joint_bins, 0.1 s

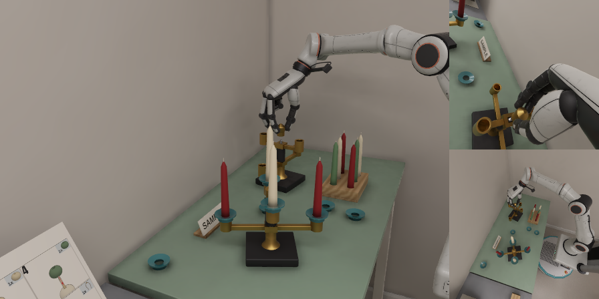R joints 20 35 62 11 85 -101, 741 -113 212, -1 -1 -100, 67 74 -1, 20, tips 21 44 176, 35 84 179, 9 86 177, -15 60 80, -31 59 72. Torso joints 368. Base. Camera 112 1088 627, 55 -76 -34, -82 -58 -3

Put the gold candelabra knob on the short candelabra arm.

128 128 130 129 127 127 9 128 128 128 128 128 128 128 128 128 128 128 128 128 128 128 128 128 128 128
